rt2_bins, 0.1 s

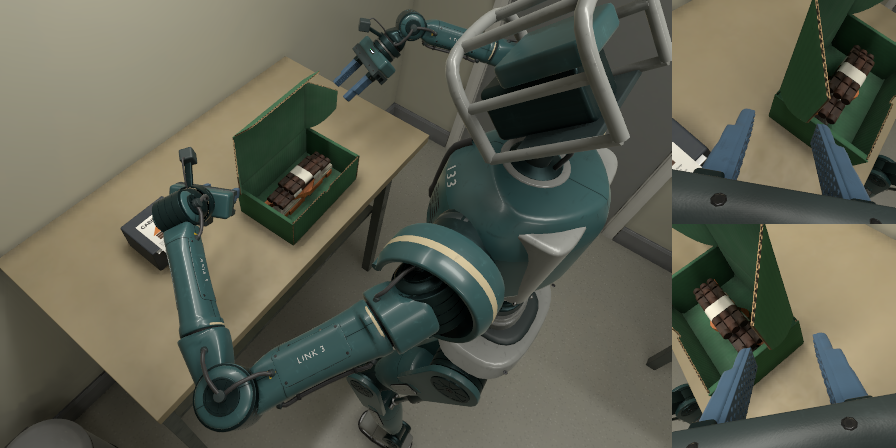R 515 -212 199, 37 67 -64, 87 -49 -2, 49. L 518 205 199, 34 -67 -66, -89 -46 2, 49. Base. Camera -5 572 973, 31 -48 -82, -80 -60 5

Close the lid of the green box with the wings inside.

0 133 126 130 132 127 142 141 133 130 130 124 127 115 141 128 128 128
